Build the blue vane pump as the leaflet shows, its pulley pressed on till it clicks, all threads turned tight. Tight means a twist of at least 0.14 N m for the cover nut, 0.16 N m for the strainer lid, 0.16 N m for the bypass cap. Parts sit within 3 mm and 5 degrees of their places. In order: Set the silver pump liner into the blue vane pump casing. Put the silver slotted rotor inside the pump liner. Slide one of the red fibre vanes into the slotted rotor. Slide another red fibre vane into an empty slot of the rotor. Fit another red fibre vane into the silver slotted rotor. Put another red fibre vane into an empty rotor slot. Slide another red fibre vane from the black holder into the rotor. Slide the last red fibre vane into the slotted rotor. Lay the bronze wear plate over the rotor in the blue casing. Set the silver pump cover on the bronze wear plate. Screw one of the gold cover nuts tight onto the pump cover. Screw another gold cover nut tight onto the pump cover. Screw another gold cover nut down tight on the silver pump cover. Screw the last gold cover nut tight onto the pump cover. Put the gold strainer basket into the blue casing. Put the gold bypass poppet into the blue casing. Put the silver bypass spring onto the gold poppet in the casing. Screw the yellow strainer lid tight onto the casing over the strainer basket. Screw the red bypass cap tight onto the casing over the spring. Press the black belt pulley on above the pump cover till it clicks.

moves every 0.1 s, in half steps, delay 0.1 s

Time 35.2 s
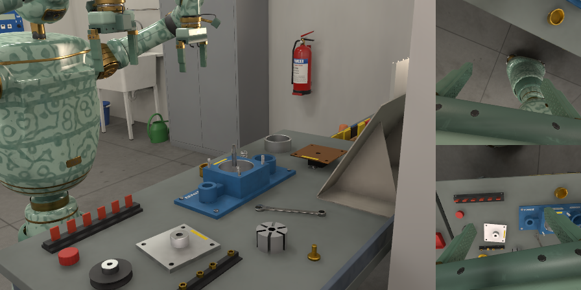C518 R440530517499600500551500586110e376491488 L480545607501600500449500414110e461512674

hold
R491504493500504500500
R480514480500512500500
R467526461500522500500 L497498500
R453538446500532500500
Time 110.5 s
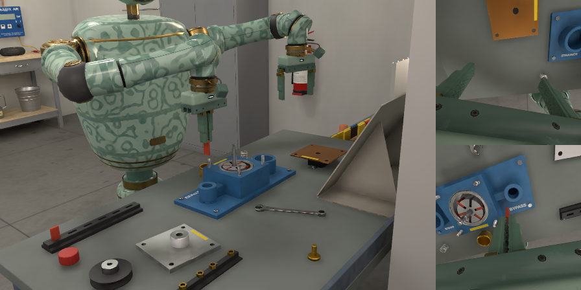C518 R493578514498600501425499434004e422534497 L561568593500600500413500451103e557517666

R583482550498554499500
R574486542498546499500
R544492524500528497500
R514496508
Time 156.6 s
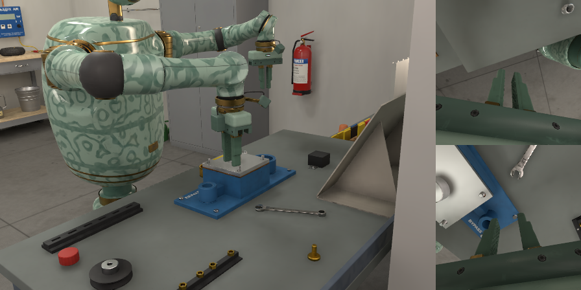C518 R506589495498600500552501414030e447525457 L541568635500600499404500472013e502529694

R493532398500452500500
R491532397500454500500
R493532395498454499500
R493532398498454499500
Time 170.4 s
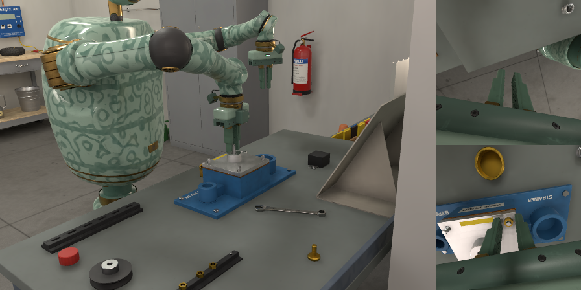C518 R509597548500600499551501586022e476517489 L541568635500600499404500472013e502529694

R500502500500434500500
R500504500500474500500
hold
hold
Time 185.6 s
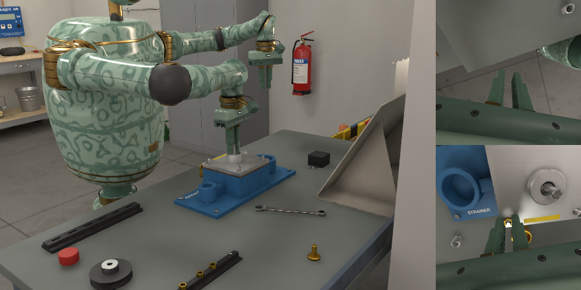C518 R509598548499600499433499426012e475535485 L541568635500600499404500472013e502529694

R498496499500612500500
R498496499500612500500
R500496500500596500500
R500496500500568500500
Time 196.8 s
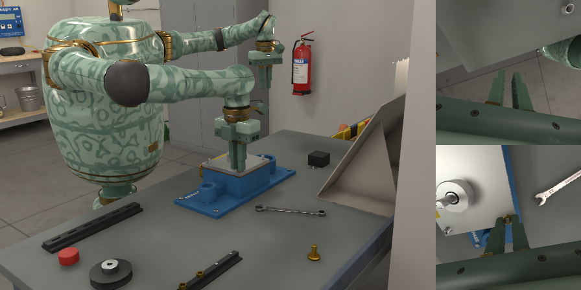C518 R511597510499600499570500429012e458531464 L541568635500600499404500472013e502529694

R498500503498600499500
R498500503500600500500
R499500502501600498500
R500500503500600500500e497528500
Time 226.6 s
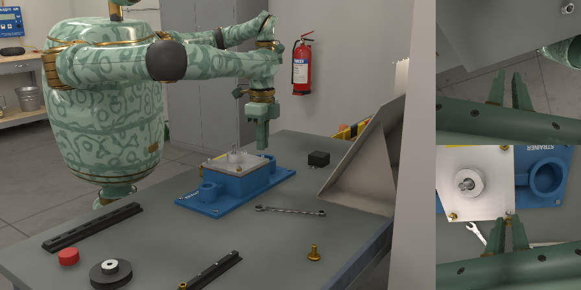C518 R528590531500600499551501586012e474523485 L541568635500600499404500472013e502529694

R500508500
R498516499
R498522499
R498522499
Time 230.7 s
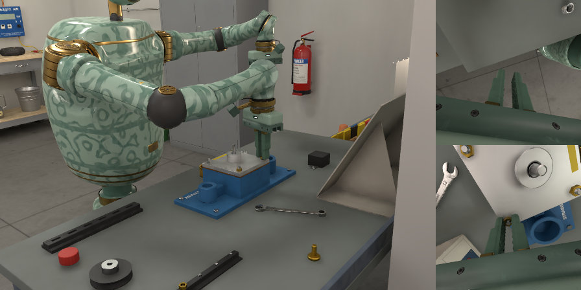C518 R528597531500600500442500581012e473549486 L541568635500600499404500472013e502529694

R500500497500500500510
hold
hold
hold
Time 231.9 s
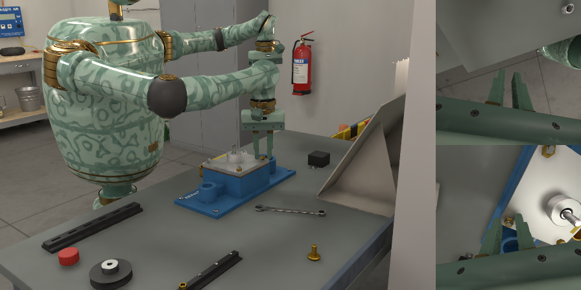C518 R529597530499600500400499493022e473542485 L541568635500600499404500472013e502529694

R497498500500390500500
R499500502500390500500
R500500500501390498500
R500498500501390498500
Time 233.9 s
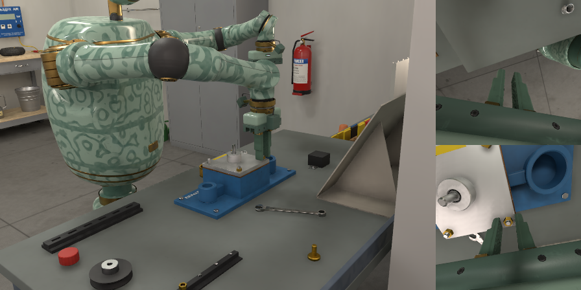C518 R529597530500600499566501575022e475523487 L541568635500600499404500472013e502529694

hold
R498502499
hold
R500500500500500500478
hold
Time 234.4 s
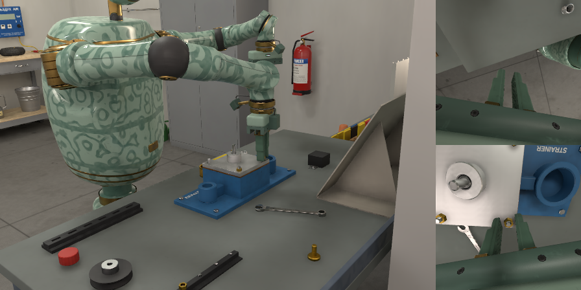C518 R528598530500600499541501591022e475522487 L541568635500600499404500472013e502529694

hold
hold
R498498499500524500500
R498498499500568500500
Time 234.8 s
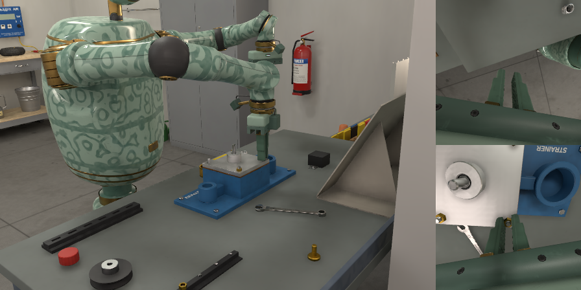C518 R529598530500600499541501591012e476522487 L541568635500600499404500472013e502529694

R498498499500600500500e498516493
R498498499500608500500
R498498499500608500500
R498498499500610500500
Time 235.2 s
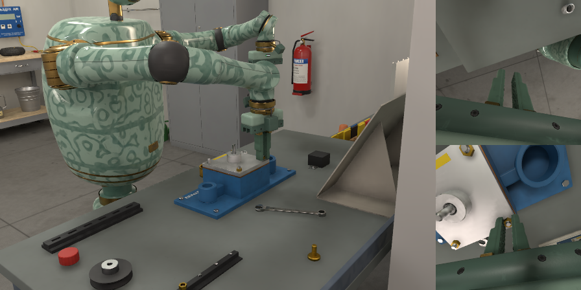C518 R529598530499600499586501551012e475525486 L541568635500600499404500472013e502529694

R498498499500612500500
R498498499500610500500
R498498499500610500500
R498498499500610500500
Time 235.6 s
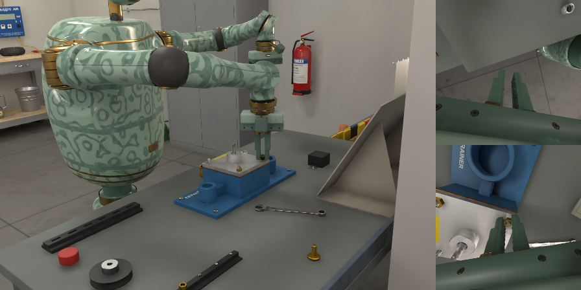C518 R528598531499600499596500473012e475527486 L541568635500600499404500472013e502529694

R498498499500610500500
R498498499500610500500
R498498499500610500500
R498498499500612500500e498524499
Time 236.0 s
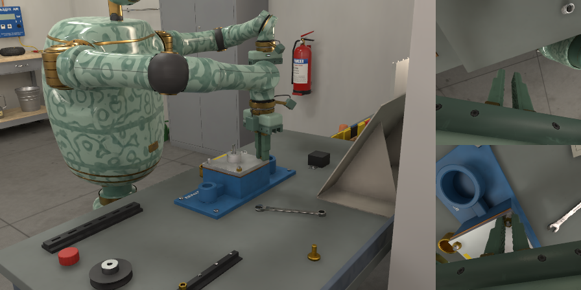C518 R528598531499600499548500412012e475530485 L541568635500600499404500472013e502529694

R498498499500610500500
R500498497500610500500
R500498497500610500500
R500496497500610500500
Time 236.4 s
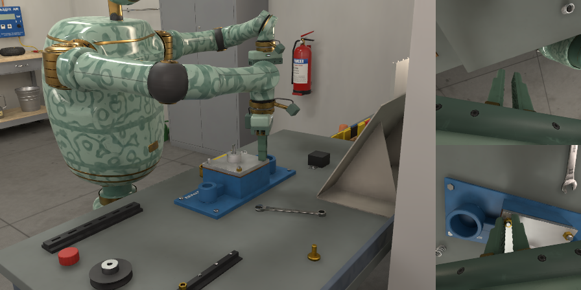C518 R528598531499600499469499405012e474535485 L541568635500600499404500472013e502529694

R500496497500610500500
R500496497500610500500
R500496497500610500500
R500496497500610500500
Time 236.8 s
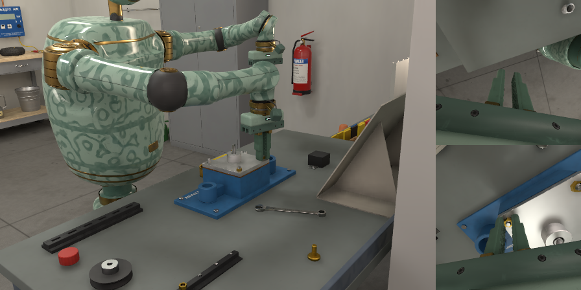C518 R528598531499600500415499447012e474539485 L541568635500600499404500472013e502529694

R500496497500610500500e498528503
R500496497499612502500
R500496497500612500500
R500496497500610500500
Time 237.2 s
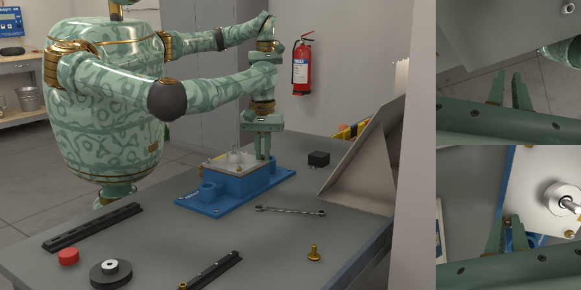C518 R528598531499600499406500535012e473545485 L541568635500600499404500472013e502529694

R500496497500586500500
R498496496500544500500
hold
hold
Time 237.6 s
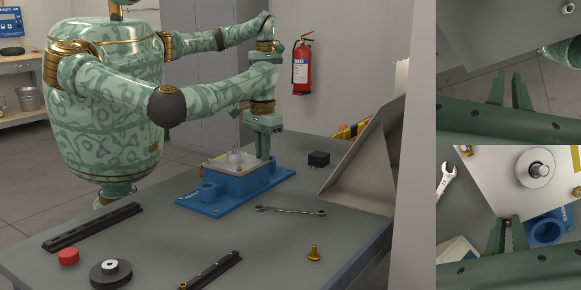C518 R529598531500600499442500581012e473549486 L541568635500600499404500472013e502529694

hold
R500496497500498500510
hold
hold
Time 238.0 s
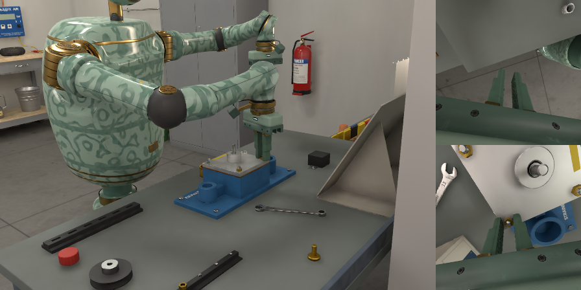C518 R529598530500600500442500582022e473549486 L541568635500600499404500472013e502529694

hold
R499500502500476500500
R499500502500432500500
R497498500500400500500
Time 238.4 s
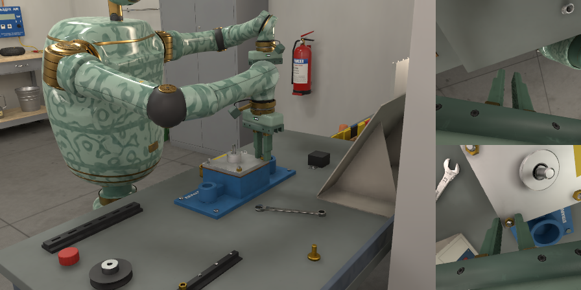C518 R529598530499600500432500574022e473548486 L541568635500600499404500472013e502529694

R498498499500392500500
R500498500500392500500
R499498502500390500500
R499498502500388500500
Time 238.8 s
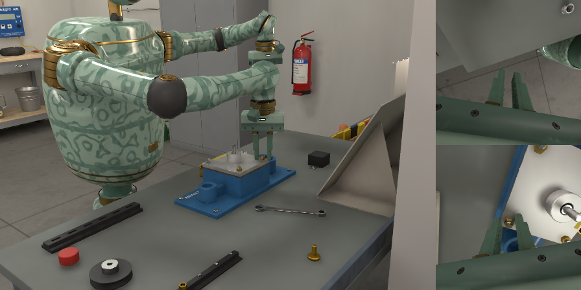C518 R529598530499600499400499504022e473542485 L541568635500600499404500472013e502529694

R499498502501390498500
R500498500501390498500
R498498499500390500500
R498500499500390500500e502486501
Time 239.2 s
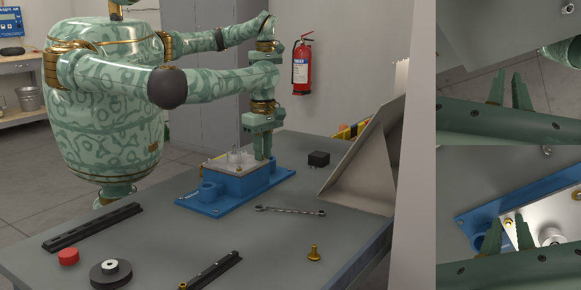C518 R529598530499600499429499430022e474537485 L541568635500600499404500472013e502529694

R499500502500390500500
R499498502500390500500
R500498500500390500500
R500500500500390500500
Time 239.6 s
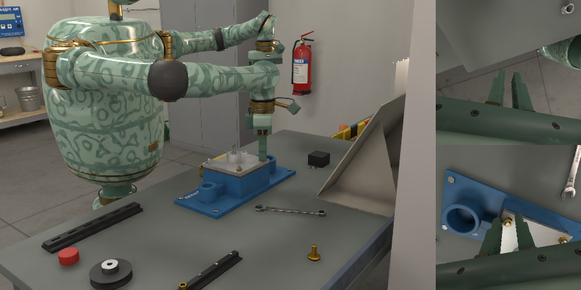C518 R528598530499600499491499400022e474533485 L541568635500600499404500472013e502529694

R500498500501390498500
R497498500501390498500
R498498499500390500500
R498500499500390500500
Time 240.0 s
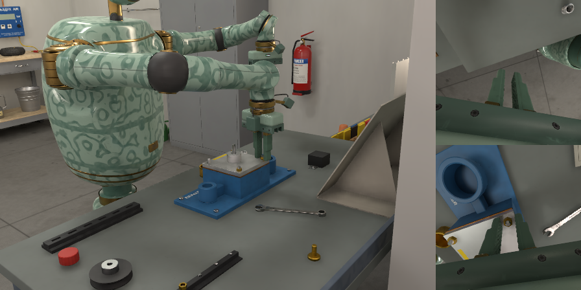C518 R528598530500600499573500431022e475529485 L541568635500600499404500472013e502529694

R500498500500390500500
R499500502500390500500
R499498502500392500500
R499498502500390500500
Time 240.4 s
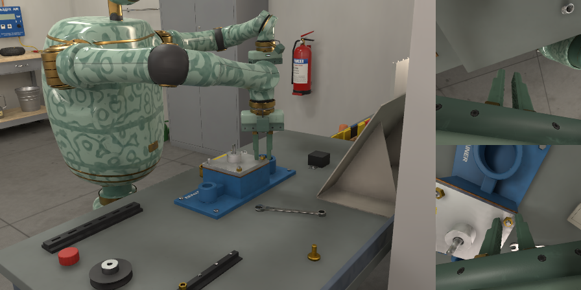C518 R528598530500600499600500495022e475526486 L541568635500600499404500472013e502529694

R500498500500390500500
R500498500500390500500
R498500499500390500500e502496501
R498500499500414500500
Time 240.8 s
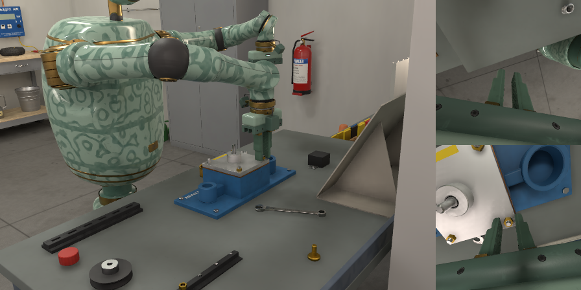C518 R529598530500600499573501569022e475523487 L541568635500600499404500472013e502529694

R500498500500458500500
hold
hold
R498500499500500500478
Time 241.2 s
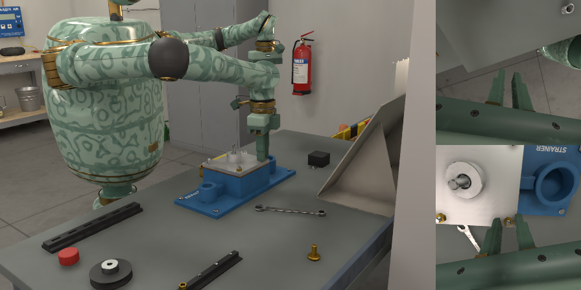C518 R529598530500600499541501591022e475522487 L541568635500600499404500472013e502529694

hold
hold
hold
R498500499500524500500
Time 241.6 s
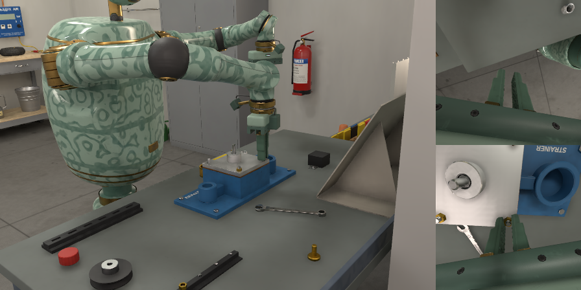C518 R529598530500600499541501591012e475522487 L541568635500600499404500472013e502529694

R498500499500568500500
R498500499500598500500
R498500499500608500500
R498500499502610501500
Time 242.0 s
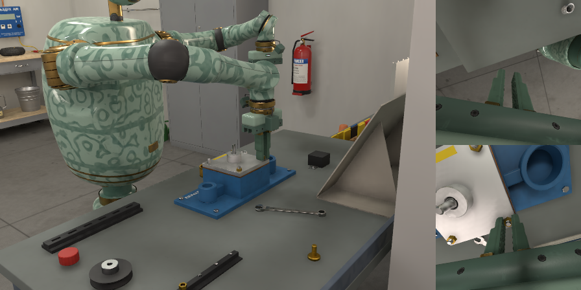C518 R529598530500600499581501559012e475523486 L541568635500600499404500472013e502529694

R498500499502610501500
R498500499500612500500
R498498499500610500500
R498498499500610500500
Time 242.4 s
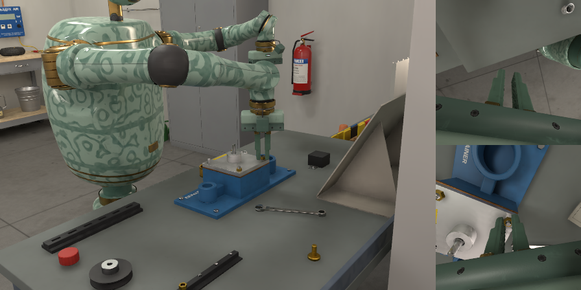C518 R528598530500600499598500482012e475526486 L541568635500600499404500472013e502529694

R498498499500610500500e498520496
R498498499499610502500
R498498499500610500500
R498498499500610500500
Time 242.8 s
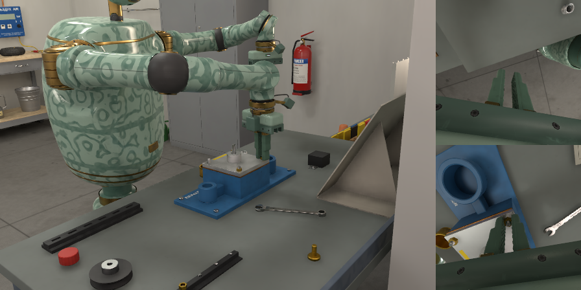C518 R528598531499600499555500417012e475530485 L541568635500600499404500472013e502529694

R498498499500610500500
R500498497500610500500
R500498497500610500500
R500498497500610500500
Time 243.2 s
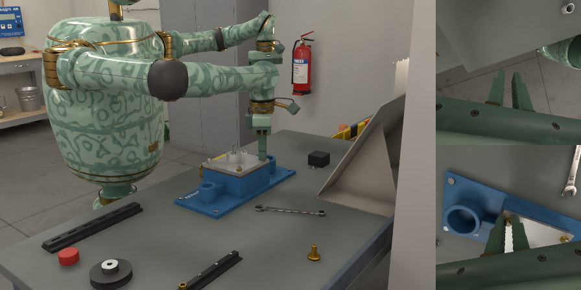C518 R528598531499600499479499402012e474533485 L541568635500600499404500472013e502529694

R500498497500610500500
R500498497500610500500e497526500
R500498497500610500500
R500498497500610500500
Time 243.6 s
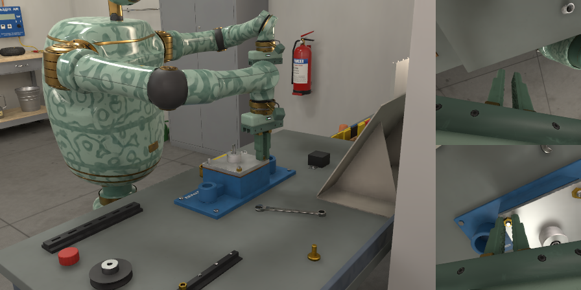C518 R528598531499600499415499448012e474538485 L541568635500600499404500472013e502529694

R500498497500610500500
R500498497500610500500
R500498497500610500500
R498498496500610500500
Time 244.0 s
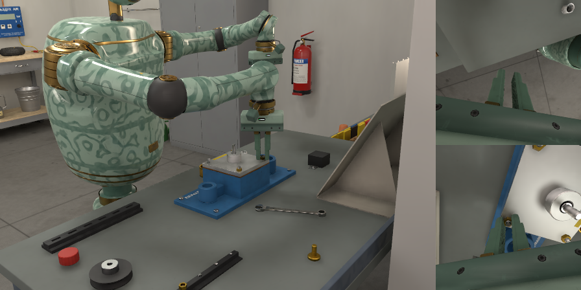C518 R529598531500600499403500525012e473543485 L541568635500600499404500472013e502529694

R498498496500610500500
R498498496502586501500
R498498496502544501500
hold
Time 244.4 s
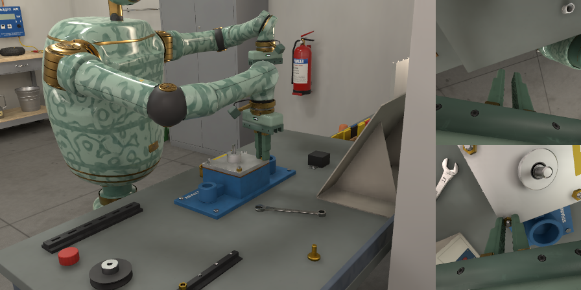C518 R529598531500600500440500580012e473547486 L541568635500600499404500472013e502529694

hold
R498498496499500502510
hold
hold
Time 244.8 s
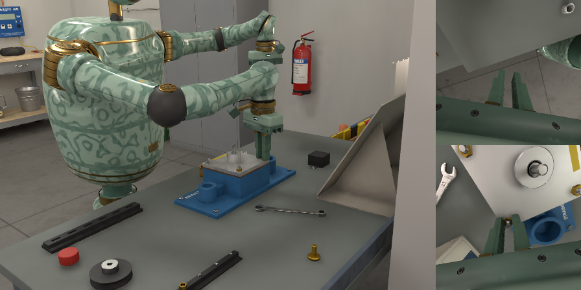C518 R529598531499600500442500582014e473548486 L541568635500600499404500472013e502529694

hold
R499498502498490499500
R499498502500452497500
R499498502501412498500
